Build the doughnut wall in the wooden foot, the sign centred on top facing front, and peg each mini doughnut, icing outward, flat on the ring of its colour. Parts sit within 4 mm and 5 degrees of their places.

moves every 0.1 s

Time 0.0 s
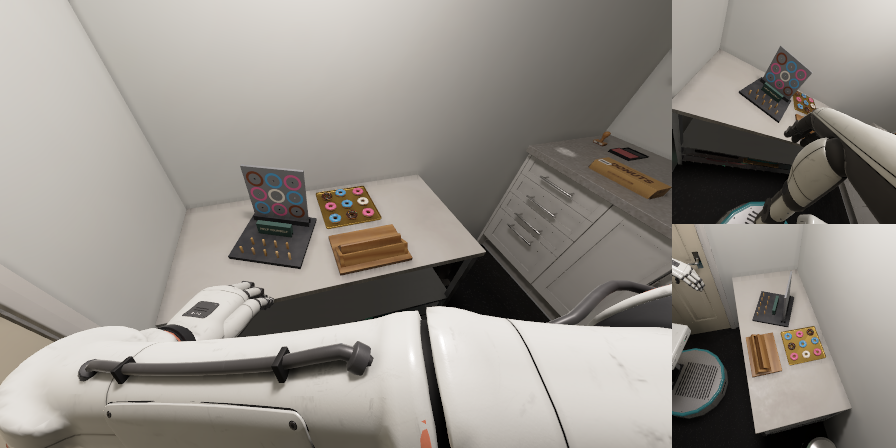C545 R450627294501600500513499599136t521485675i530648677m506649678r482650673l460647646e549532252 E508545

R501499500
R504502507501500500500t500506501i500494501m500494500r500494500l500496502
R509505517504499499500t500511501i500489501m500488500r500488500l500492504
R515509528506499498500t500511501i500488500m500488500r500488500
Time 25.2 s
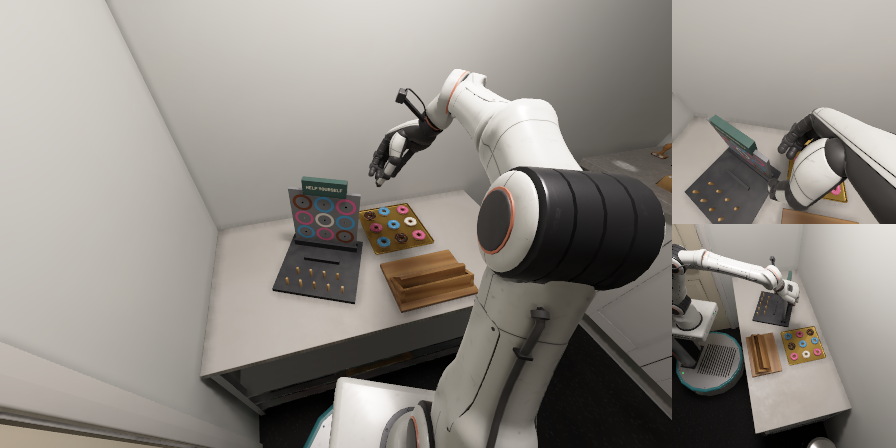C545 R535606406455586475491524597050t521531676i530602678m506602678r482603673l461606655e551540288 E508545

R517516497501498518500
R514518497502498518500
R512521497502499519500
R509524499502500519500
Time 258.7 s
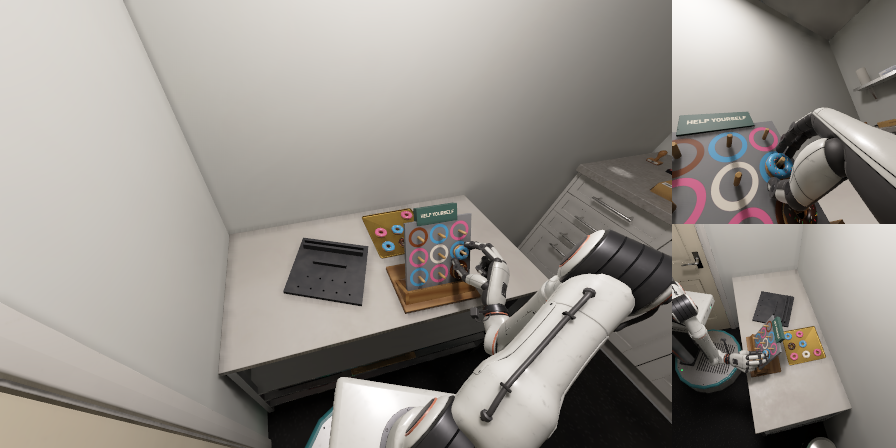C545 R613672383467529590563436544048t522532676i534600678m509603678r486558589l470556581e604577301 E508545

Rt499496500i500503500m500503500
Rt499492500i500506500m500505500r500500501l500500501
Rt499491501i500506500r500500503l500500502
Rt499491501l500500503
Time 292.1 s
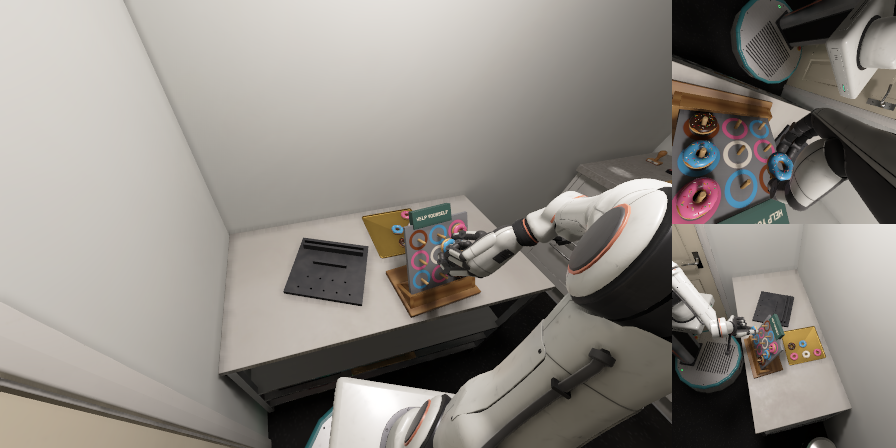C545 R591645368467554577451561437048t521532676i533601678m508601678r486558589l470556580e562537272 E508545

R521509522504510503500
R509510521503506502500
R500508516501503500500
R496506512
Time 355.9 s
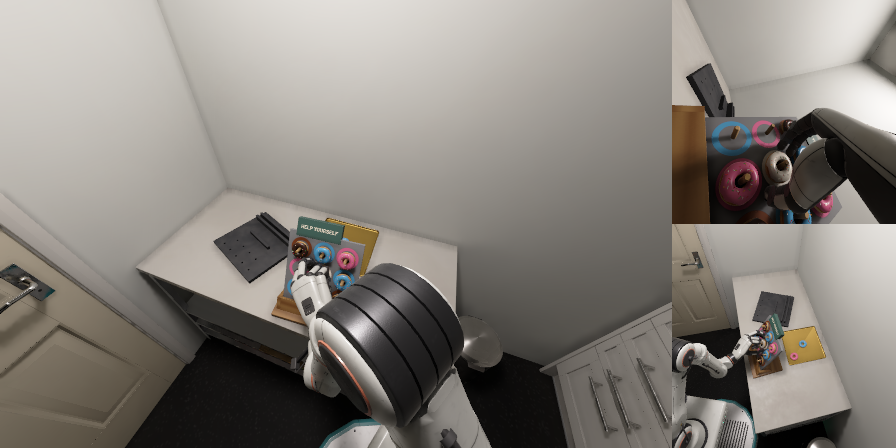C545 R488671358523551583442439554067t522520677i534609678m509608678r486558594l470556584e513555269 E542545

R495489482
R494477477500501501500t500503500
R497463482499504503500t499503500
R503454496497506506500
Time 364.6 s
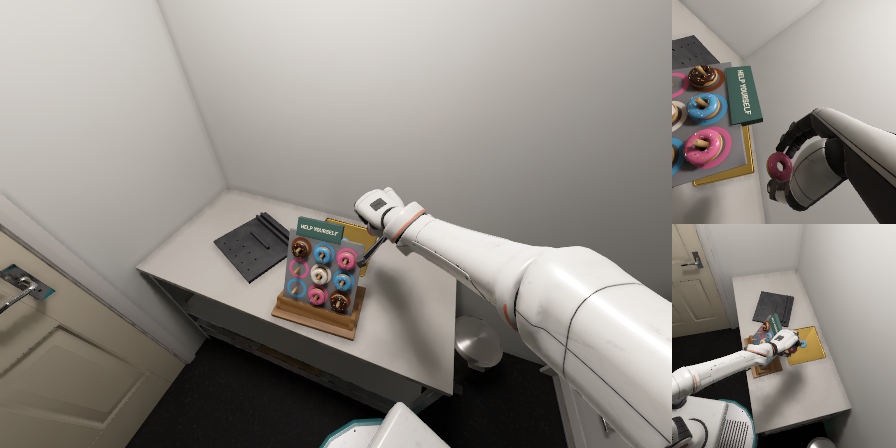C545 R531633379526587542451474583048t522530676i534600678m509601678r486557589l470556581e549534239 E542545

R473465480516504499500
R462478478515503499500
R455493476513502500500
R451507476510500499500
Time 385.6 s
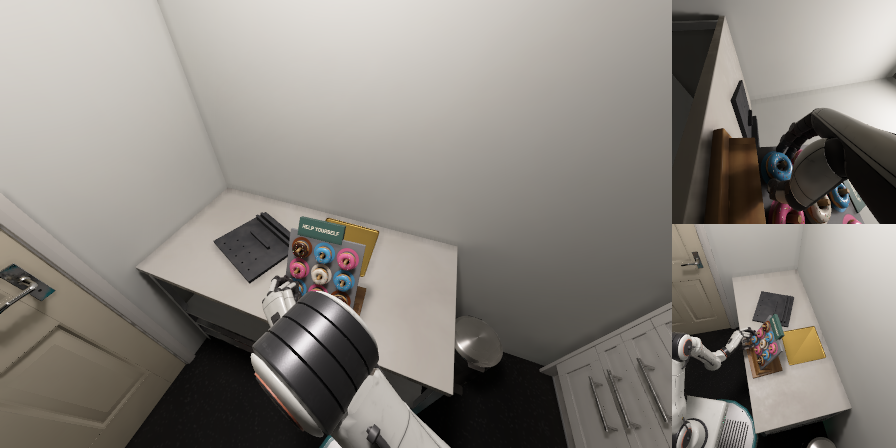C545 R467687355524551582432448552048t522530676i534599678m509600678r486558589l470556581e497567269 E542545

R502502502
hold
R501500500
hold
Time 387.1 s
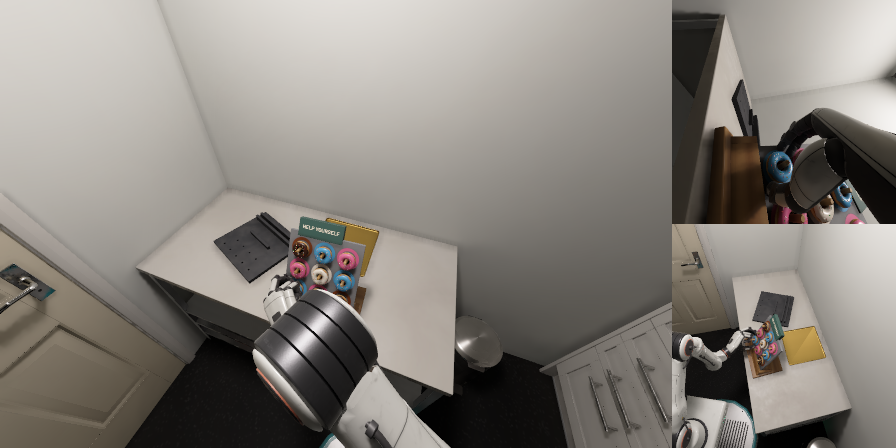C545 R467688355524552582432448552061t521524676i534607679m509606678r486558590l470556582e497568270 E542545

Rt500493501r500500503l500500503
Rr500499502
Rt501497500r500499502
Rt501499500l501500501
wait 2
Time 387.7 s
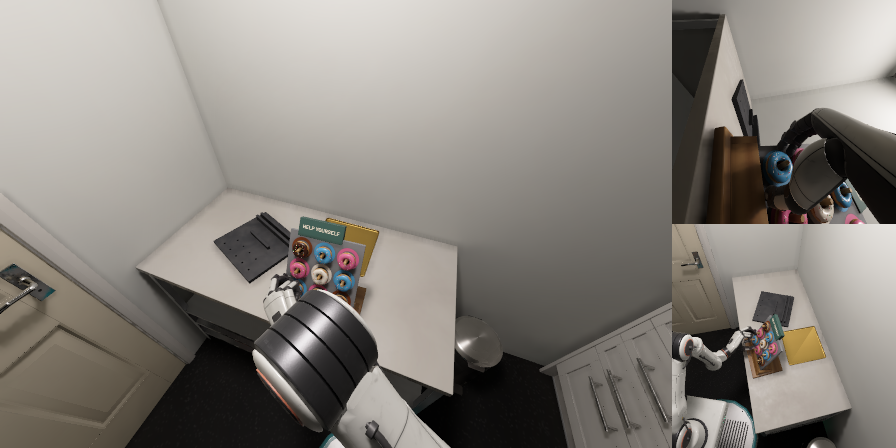C545 R467688355525552582432449553067t521520677i534609679m509609678r486557594l470556584e497568270 E542545

R499496495t500501500
R497491487
R495488481t500503500
R495487479t500504500
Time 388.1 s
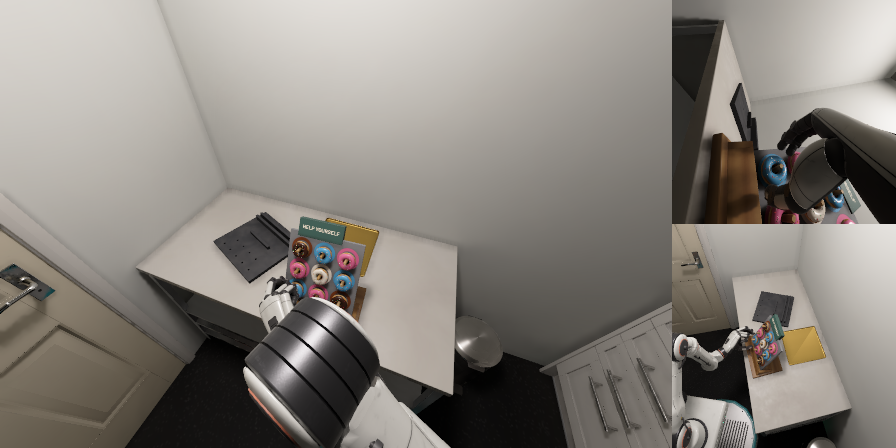C545 R465684350524552582432448552066t522522677i534609679m509609678r486557594l470556584e497565266 E542545

R495488482
R496490486
R497493490
R499495492
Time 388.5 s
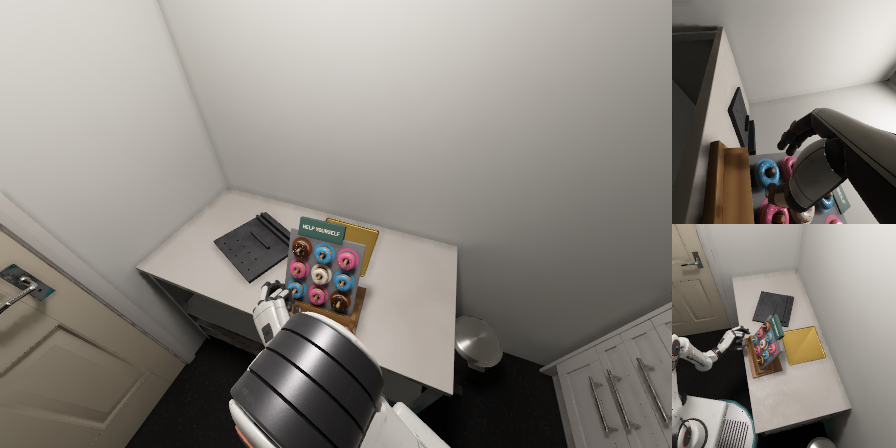C545 R464680344524551582432448552063t522524677i534609679m509609678r486557594l470556584e497561260 E542545

R500497495
R500498498
hold
hold
hold
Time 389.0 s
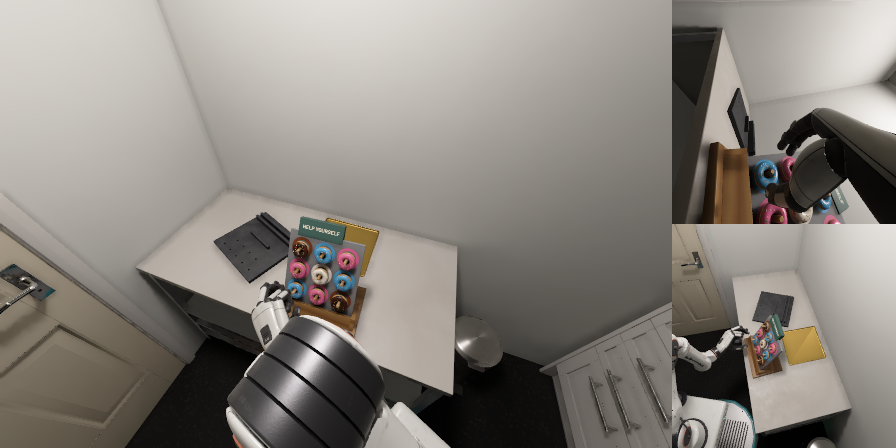C545 R463680343524551582432448552063t522524677i534609679m509609678r486557594l470556584e497561259 E542545

R500490505502502503500t500505500i500494500m500495500
R499479511503505507500
R498469516504508511500t500505500i500494500m500495500
R498464518504510513500t500505500i500493500m500495500
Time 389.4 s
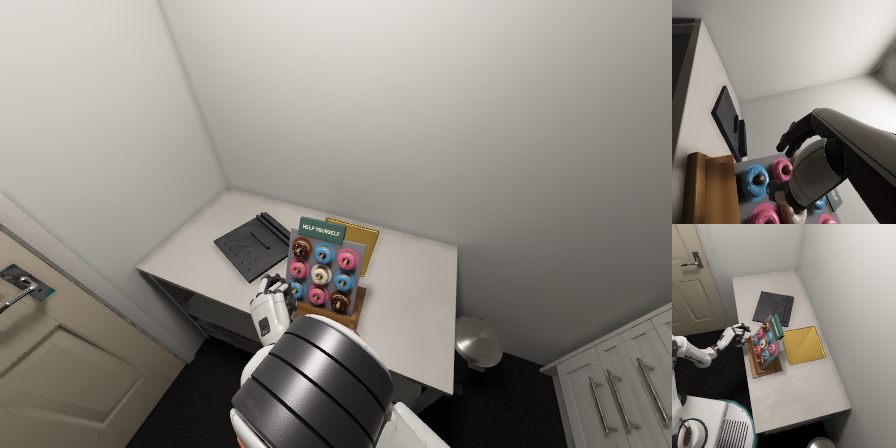C545 R463672347525551582441441555053t522528677i534602679m509603678r486557594l470556584e499559258 E542545

R498461519505510514500t500505500i500493500m500495500
R498461519505510515500t500505500i500493500m500495500
R498462519505510515500t499505500i500493500m500495500
R498463519506510514500t499505500i500493500m500495500
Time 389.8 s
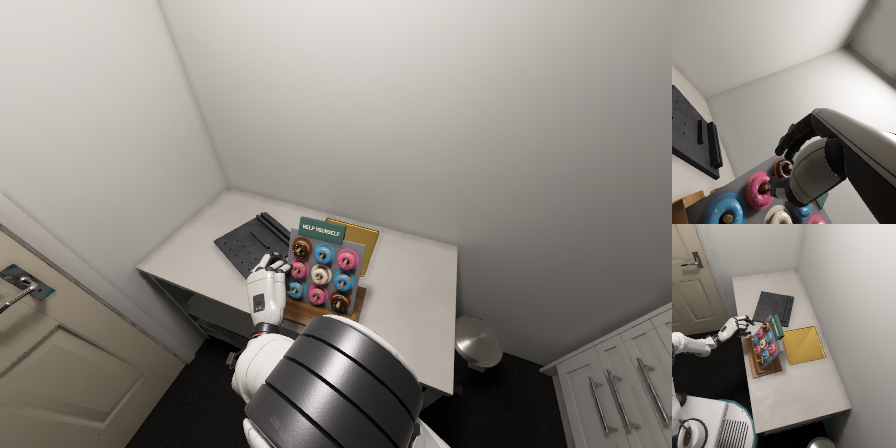C545 R461656356526551582464426558039t522535677i534593679m509597678r486557594l470556584e503554256 E542545

R498464519506510514500t500506500i500493500m500495500
R498463519505510515500t500506500i500493500m500495500
R498463518505510515500t500506499i500493499m500495500
R499465518505509515500t500506499i500493499m500495500
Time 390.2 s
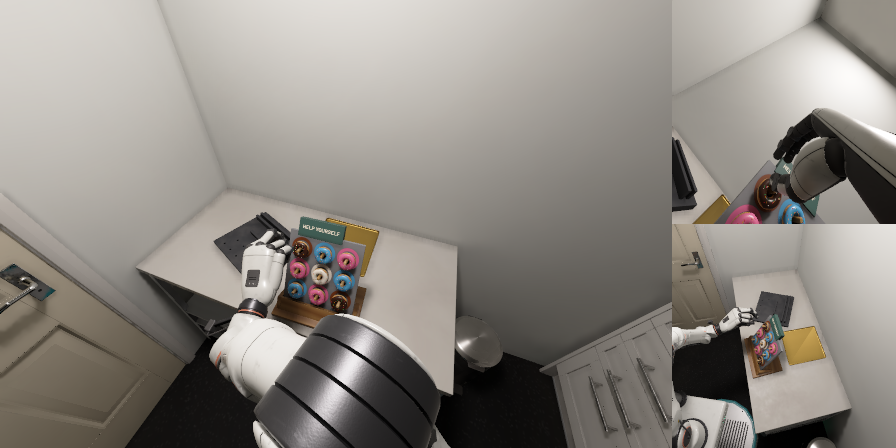C545 R460641364527552581490417555024t521542677i534584678m509590678r486557594l470556584e505553256 E542545

R500468521505508515500t500505500i500494500m500495500
R502474524505508514500i500495500m500495500
R504488527504506509500t500504500i500495500m500495500
R507503528502503504500t500505500i500495500m500495500
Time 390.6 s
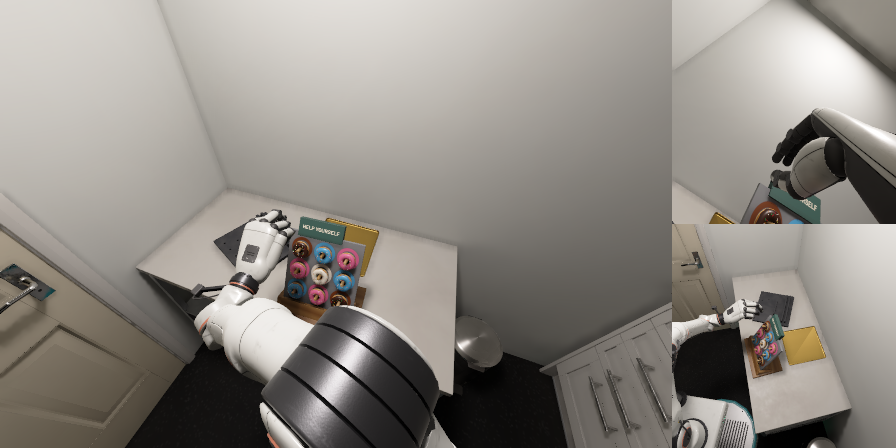C545 R460630375526552581513415550012t522547677i534577678m509584678r486557594l470556584e505554259 E542545

R508509524t500505500m500495500
R507509516t500505500m500495500
R504506509501499500500t500505500m500494500
R503505506t500505500m500494500
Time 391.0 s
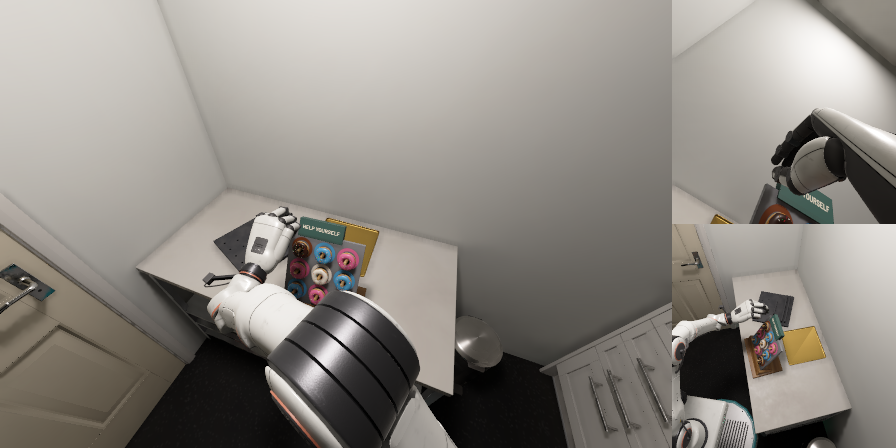C545 R463634383526552582514414550000t522554677i534573678m509577678r486557594l470556584e504558264 E542545

R502502503t500505500
Rt500502499i500499499m500499499
Rt500506498i499497499m499497498r500500498l500500498
Rt501511496i498494498m499494497r500500496l500500496
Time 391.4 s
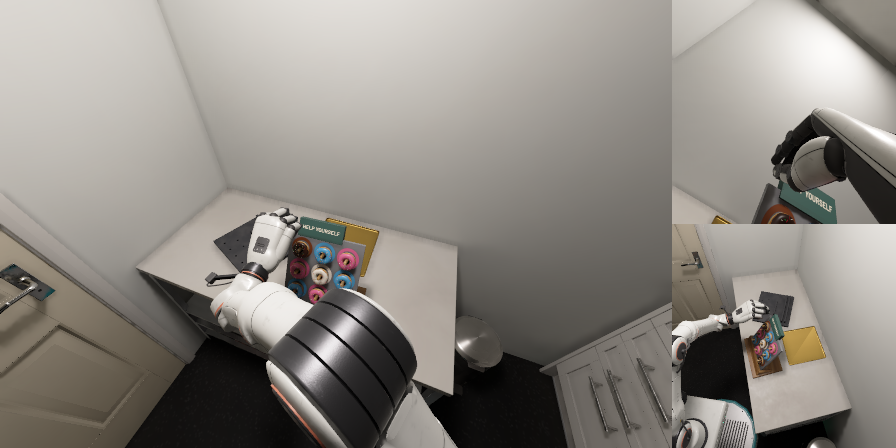C545 R463635384526551582514414549000t522558676i534573678m509573677r486557593l470556584e504558264 E542545

Rt501514495i498493497m499493497r500500496l501500496
Rt501506498i499497499m500497499r500500496l501501496
Rt500501500i500499500m501500500r500500496l501501496
Ri500499500r500501496
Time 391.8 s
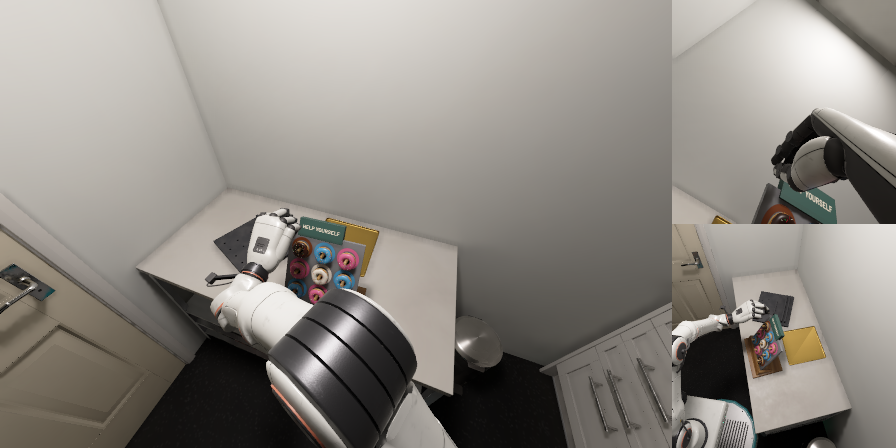C545 R463635383526551582514414549000t522559676i533573678m509572677r486557588l470557578e504558264 E542545

R502500501l500501498
R504504509m499499500r499502498
R507509516r499502500l500500501
R509510516r500501500
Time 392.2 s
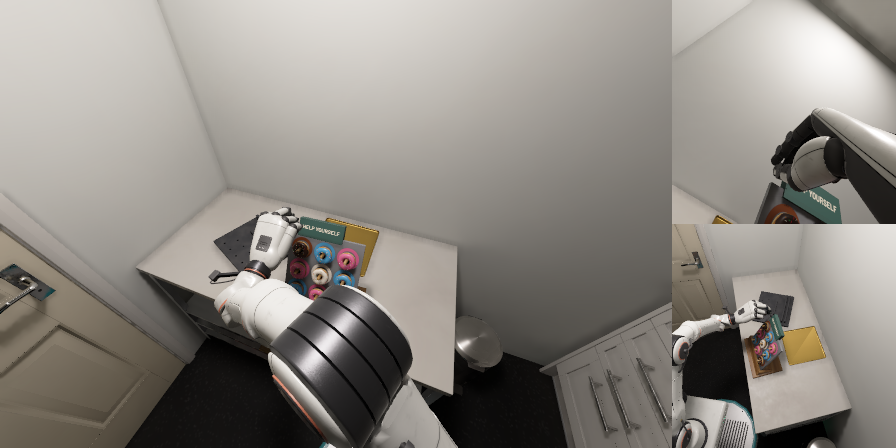C545 R464637387526552582514414550000t521558676i534572678m509572678r486558585l469558577e503560267 E542545

R510507512501500501500r500500501
R510503505
R510500499
R510499496
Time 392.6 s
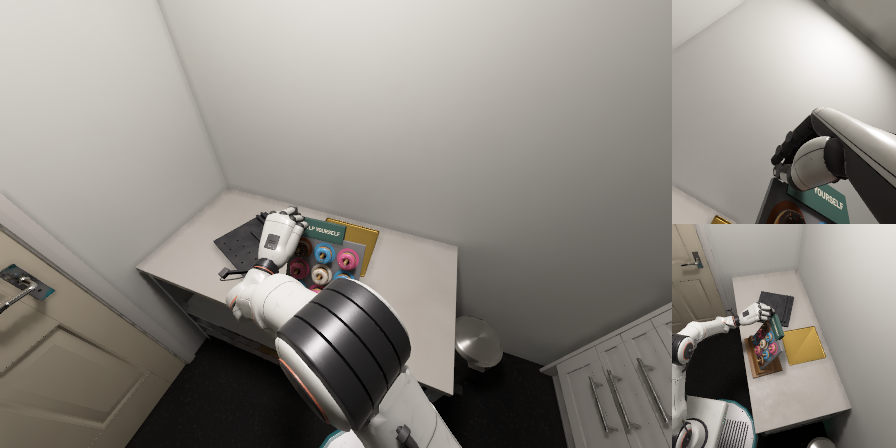C545 R468639390525551582515414549000t521558676i534572678m508572678r486558586l469557578e504561269 E542545

R509499497
R507499498
R505499498
R505499498
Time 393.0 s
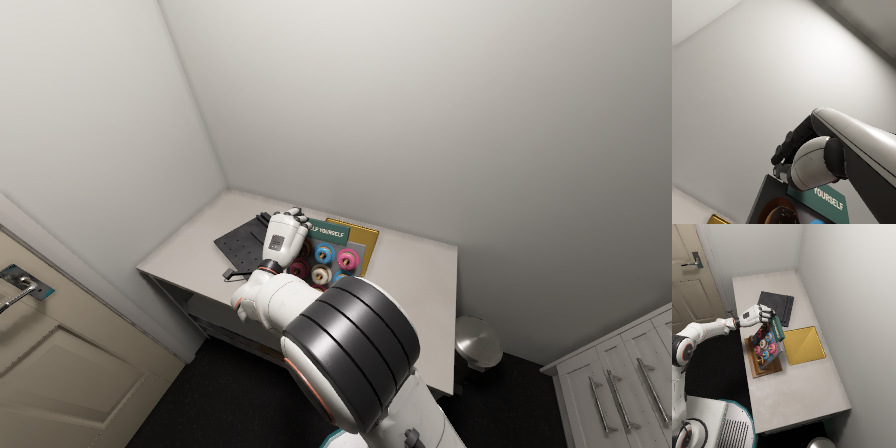C545 R470639389525551582515414549000t521558676i534572678m508572678r486558586l469557578e506560268 E542545

R505499498
R505499498
R505499498
hold
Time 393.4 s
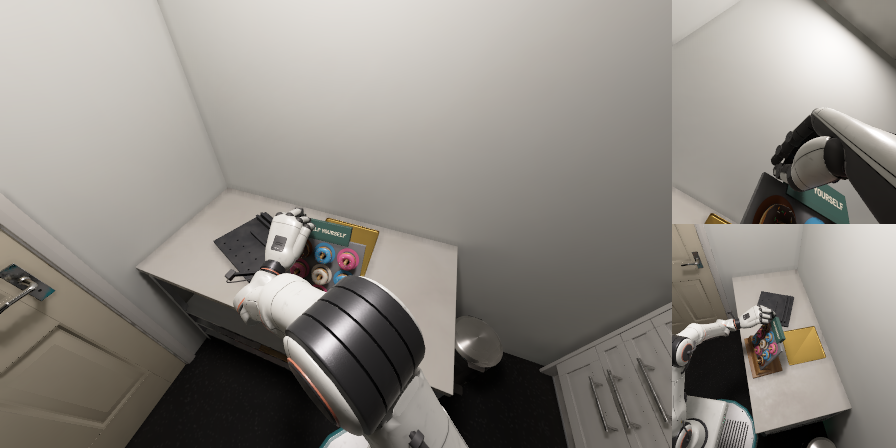C545 R472639389525551582515414549000t521558676i534572678m508572678r486558586l469557578e506559268 E542545

hold
hold
hold
R499499500
R498498499
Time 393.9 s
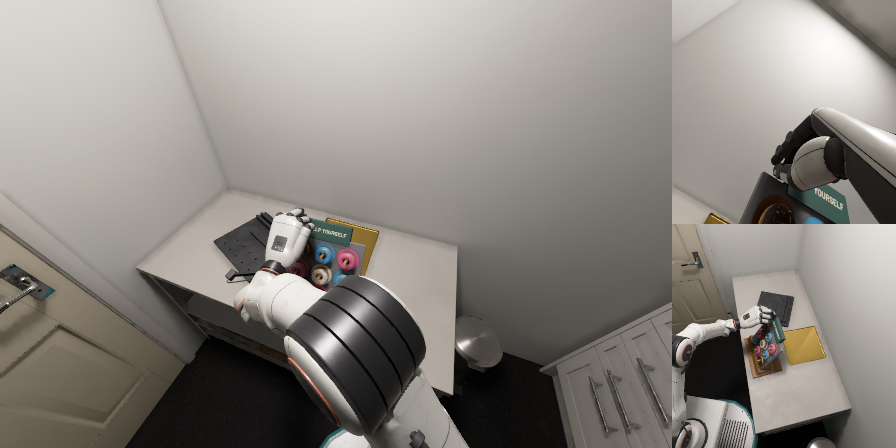C545 R472639389525551582515414549000t521558676i534572678m508572678r486558586l469557578e506559268 E542545

R496497497
R496495494
R495493490
R495491486
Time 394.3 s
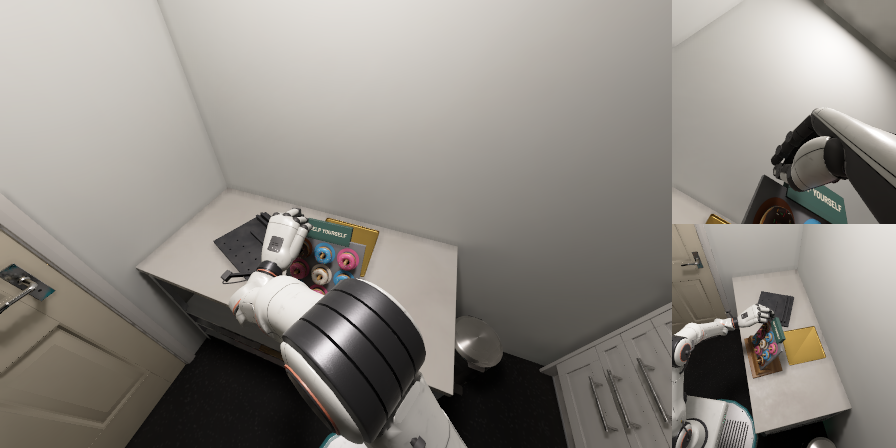C545 R470637386525551582515414549000t521558676i534572678m508572678r486558586l469557578e506558266 E542545

R496491486
R498492489
R500496494
R501499498
